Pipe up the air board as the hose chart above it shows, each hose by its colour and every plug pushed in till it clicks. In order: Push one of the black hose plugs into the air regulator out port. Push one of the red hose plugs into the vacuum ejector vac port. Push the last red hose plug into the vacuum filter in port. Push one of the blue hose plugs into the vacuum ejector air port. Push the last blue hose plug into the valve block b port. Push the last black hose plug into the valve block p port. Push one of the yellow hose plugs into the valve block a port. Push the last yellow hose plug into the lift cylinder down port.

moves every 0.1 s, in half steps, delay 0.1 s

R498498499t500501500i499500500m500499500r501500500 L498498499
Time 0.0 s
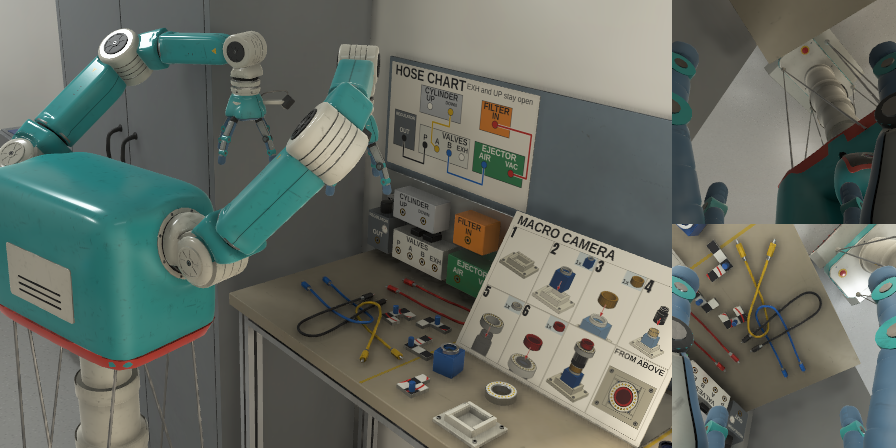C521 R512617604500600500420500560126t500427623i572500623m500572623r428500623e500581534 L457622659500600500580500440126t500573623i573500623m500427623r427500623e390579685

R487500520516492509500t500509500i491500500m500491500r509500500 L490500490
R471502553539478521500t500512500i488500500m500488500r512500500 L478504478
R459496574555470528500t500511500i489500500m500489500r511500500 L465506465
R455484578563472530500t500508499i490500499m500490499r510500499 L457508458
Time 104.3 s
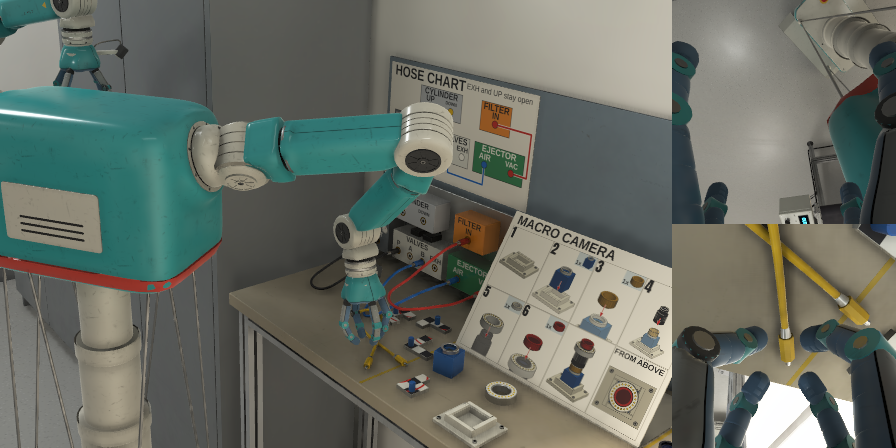C521 R523696595512598482539478410034t500476623i523500623m500524623r476500623e539587566 L370602667500600500595500469126t500573623i573500623m500427623r427500623e307567696

R504526489504500509500
R501524494
R500524496e506516517
R501524498e507516520
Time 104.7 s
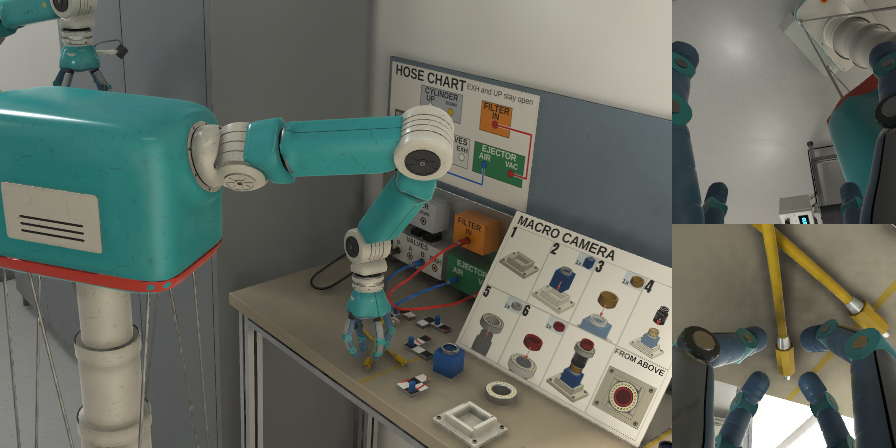C521 R524702592506599485540484410034t500476623i523500623m500524623r476500623e539588565 L370602667500600500595500469126t500573623i573500623m500427623r427500623e307567696

R502520501
R502512496
Rt500500502i496500500m500496500r505500500
R504508493
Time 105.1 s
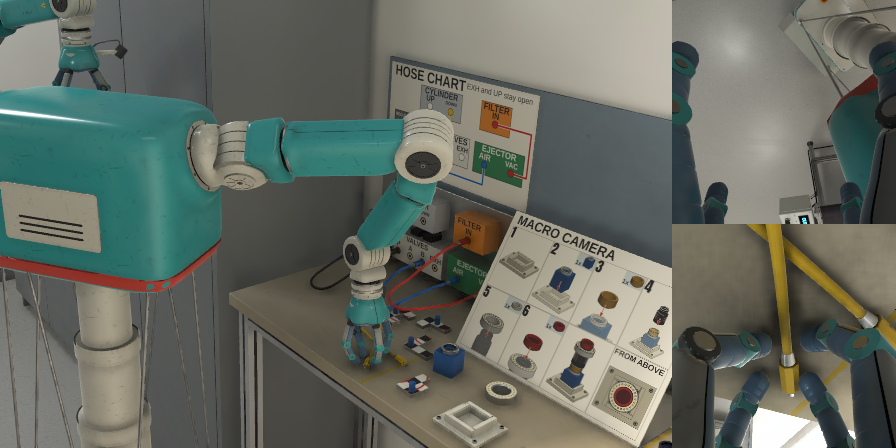C521 R524705593506599486540484410030t500480621i523500623m500524623r476500623e540591568 L370602667500600500595500469126t500573623i573500623m500427623r427500623e307567696

Rr505500500
Rt500500502i496500500m500495500r505500500
Rt500500502i496500500r505500500
Rt500500502m500495500r505500500
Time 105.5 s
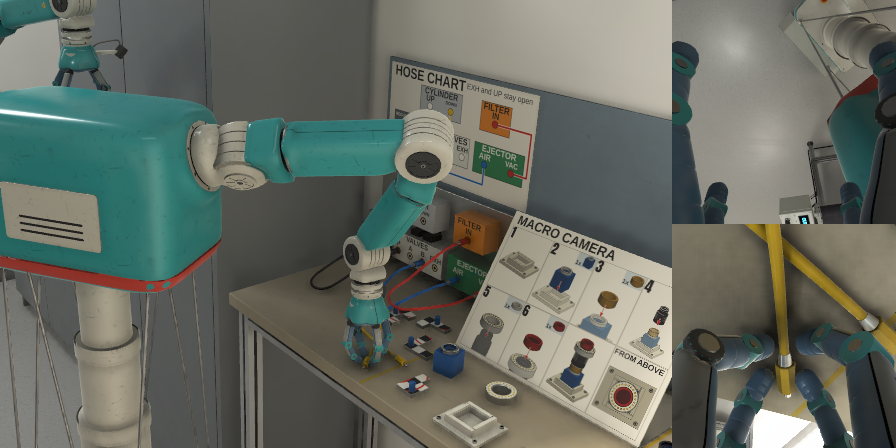C521 R524705593506599486540485410025t500482621i519500623m500520623r481500623e540591568 L370602667500600500595500469126t500573623i573500623m500427623r427500623e307567696

Rt500500502i496500500m500497500r505500500
Rt500501502i496500501m500501500r500500499
Rt500501502i496500501m500501500r499500500
Rt500501501i495500500
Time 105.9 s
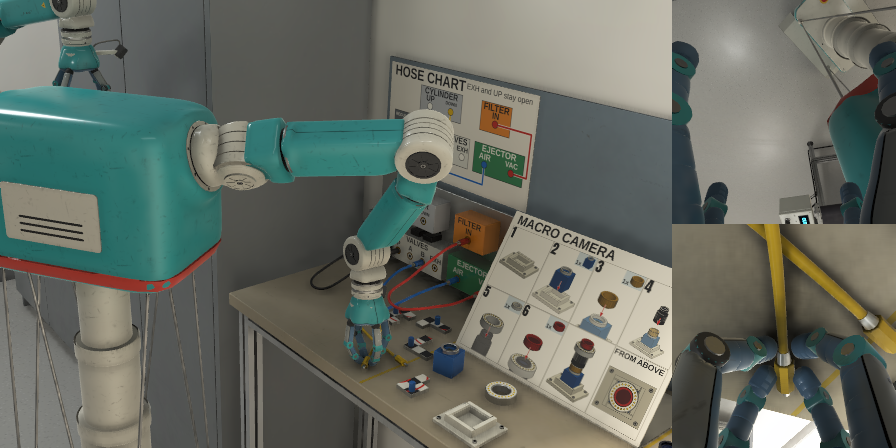C521 R524705593506599486540485410020t500485621i515500623m500518624r484500624e540590568 L370602667500600500595500469126t500573623i573500623m500427623r427500623e307567696

Rt500502502i495500500
Rt500499500i496500498m500494498r505500498
Rt500504498i489500494m500487494r513500494
Rt500509495i482500490m500480490r519500490
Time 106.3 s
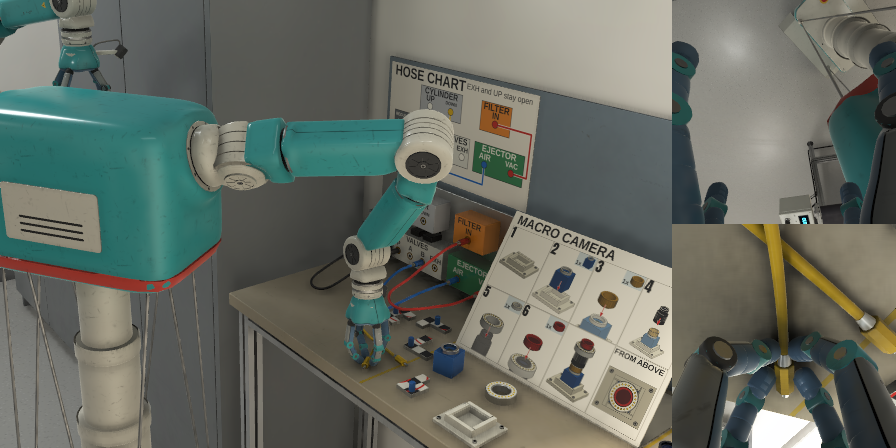C521 R524705593506599486540484410017t500488622i512500623m500518623r484500623e540590568 L370602667500600500595500469126t500573623i573500623m500427623r427500623e307567696

Rt500510495i482500490m500481490r519500490
hold
R501500494
R501488494
R499472497496500495500
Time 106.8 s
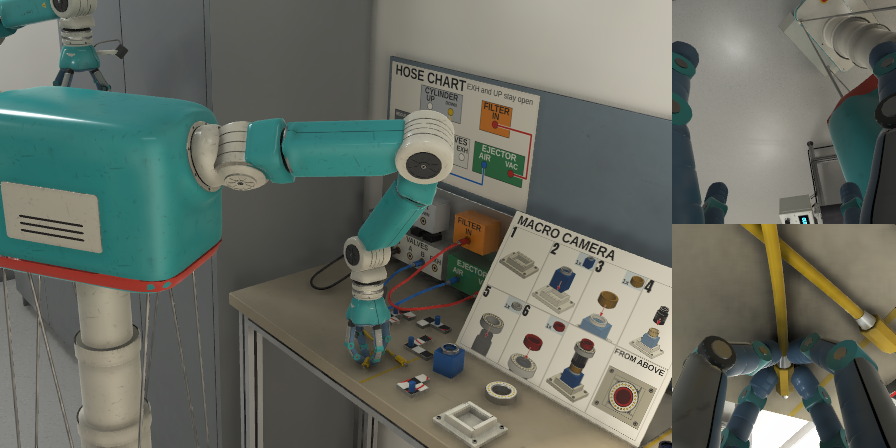C521 R524705593506599485540484410014t500489621i511500622m500516622r486500622e540591568 L370602667500600500595500469126t500573623i573500623m500427623r427500623e307567696

R496458500495500488500
R493456501494500485500
R495462502496500486500
R496474503498500492500
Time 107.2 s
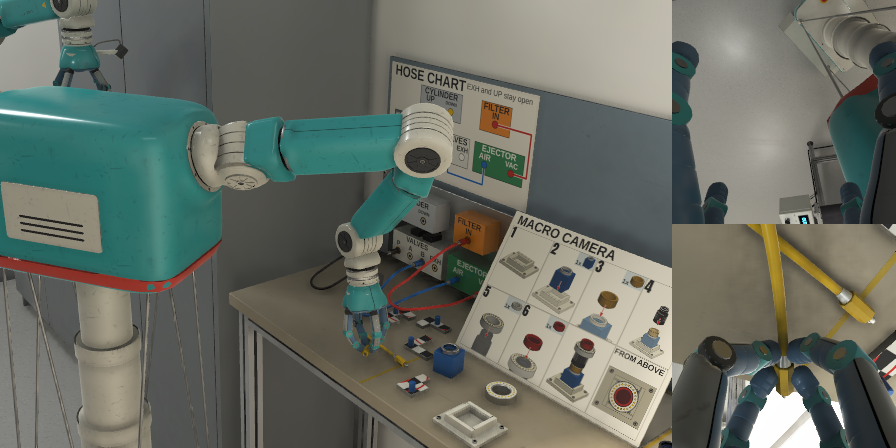C521 R524697593514597482538478410014t500489621i511500622m500516622r486500622e539587566 L370602667500600500595500469126t500573623i573500623m500427623r427500623e307567696

hold
hold
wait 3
R498498499
R496500498
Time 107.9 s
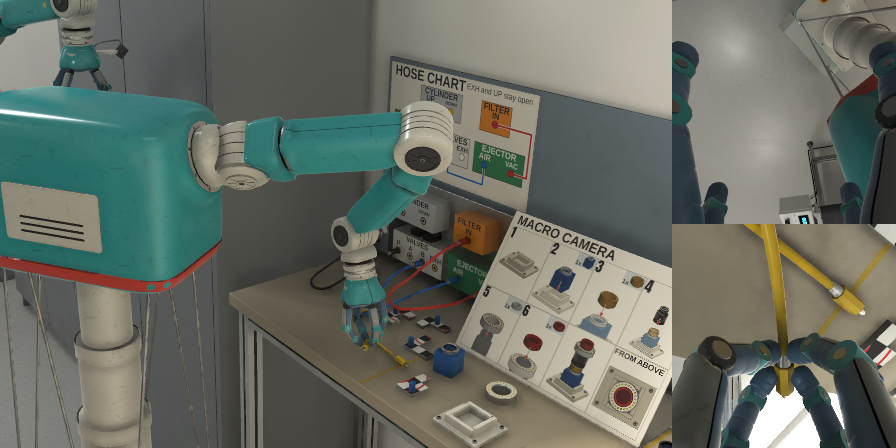C521 R523695593516597481538476410014t500489621i511500622m500516622r486500622e539586566 L370602667500600500595500469126t500573623i573500623m500427623r427500623e307567696

hold
hold
hold
R496482507500506500500
R491462516501514503500
